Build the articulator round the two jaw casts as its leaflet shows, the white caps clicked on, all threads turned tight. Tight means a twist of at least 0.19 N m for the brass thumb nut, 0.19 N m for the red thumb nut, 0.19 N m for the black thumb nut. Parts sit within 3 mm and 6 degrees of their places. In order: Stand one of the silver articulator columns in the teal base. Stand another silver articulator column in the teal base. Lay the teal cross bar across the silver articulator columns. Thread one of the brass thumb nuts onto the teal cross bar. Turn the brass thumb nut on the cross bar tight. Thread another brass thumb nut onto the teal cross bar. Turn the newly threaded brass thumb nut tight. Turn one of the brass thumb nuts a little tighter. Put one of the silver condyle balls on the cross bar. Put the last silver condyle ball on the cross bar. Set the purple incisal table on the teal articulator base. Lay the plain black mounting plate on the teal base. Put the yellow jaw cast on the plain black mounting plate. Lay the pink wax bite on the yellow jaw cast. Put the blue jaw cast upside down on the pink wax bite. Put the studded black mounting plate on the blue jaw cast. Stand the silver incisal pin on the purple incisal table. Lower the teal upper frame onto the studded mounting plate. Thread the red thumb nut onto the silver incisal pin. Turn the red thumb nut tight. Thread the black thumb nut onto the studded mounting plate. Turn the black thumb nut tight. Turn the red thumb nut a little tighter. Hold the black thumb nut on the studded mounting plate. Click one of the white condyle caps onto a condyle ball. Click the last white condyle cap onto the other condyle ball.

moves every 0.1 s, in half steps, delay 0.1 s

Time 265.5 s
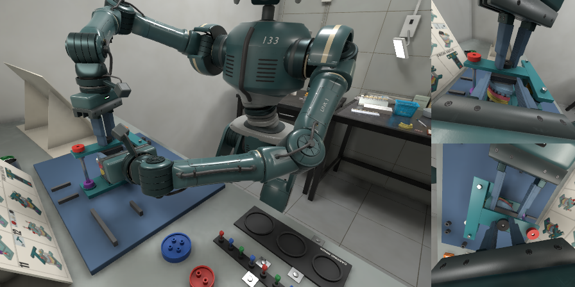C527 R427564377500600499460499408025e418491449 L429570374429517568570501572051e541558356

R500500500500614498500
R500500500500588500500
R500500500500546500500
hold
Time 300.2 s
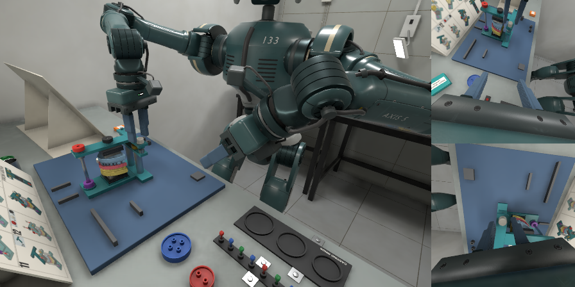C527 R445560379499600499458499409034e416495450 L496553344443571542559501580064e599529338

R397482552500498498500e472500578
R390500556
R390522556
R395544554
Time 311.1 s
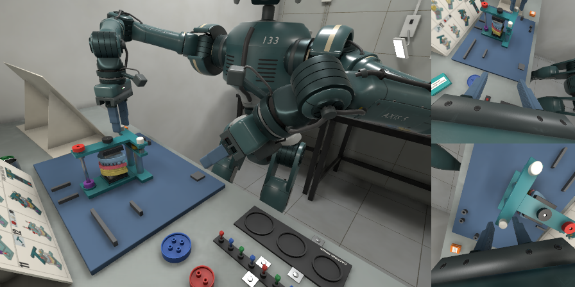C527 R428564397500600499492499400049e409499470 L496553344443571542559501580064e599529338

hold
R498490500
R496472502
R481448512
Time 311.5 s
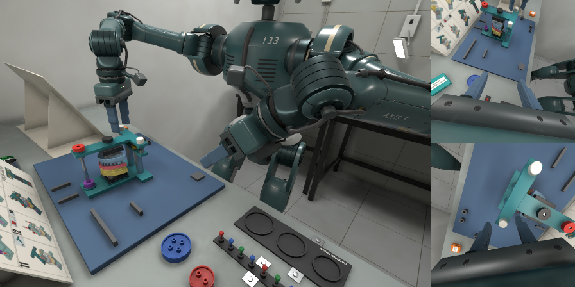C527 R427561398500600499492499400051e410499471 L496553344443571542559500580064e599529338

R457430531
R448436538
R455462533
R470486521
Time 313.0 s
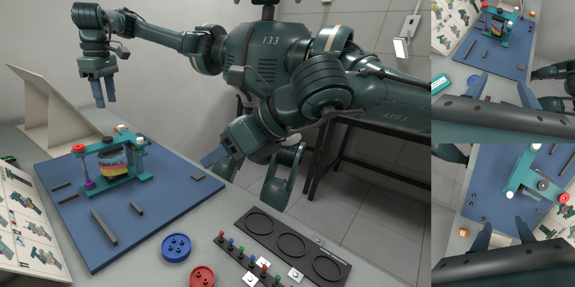C527 R417549405500600499492499400051e409497481 L496553344443571542559501580064e599529338

done
